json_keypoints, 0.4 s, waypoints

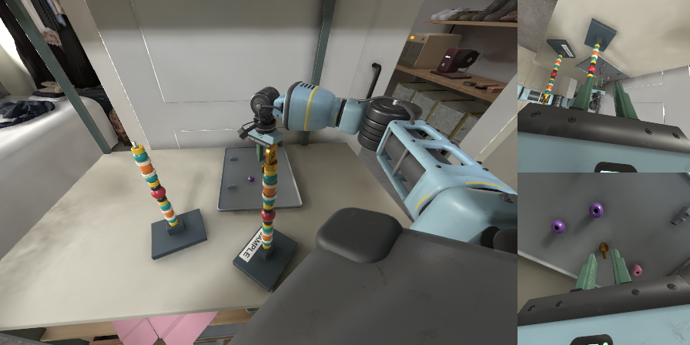R 567 -441 64, 0 0 -100, 100 9 0, 26. L 592 107 294, -7 -67 -74, 100 -9 -1, 34. Base. Head -43 40. Camera 182 -57 465, 56 -52 -65, -68 -73 0
{"right": {"points": [566.8, -441.1, 183.6, 543.9, -442.9, 63.7, 589.3, -438.8, 63.6]}, "left": {"points": [599.5, 188.0, 382.7, 618.3, 104.9, 294.1, 565.0, 109.7, 294.4]}, "base": [0.0, 0.0, 0.000], "head": [-0.747, 0.704]}

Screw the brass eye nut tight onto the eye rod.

{"right": {"points": [566.0, -442.1, 151.2, 543.0, -442.9, 31.2, 588.6, -440.7, 31.2]}, "base": [-0.1, 0.0, 0.000], "head": [-0.744, 0.704]}
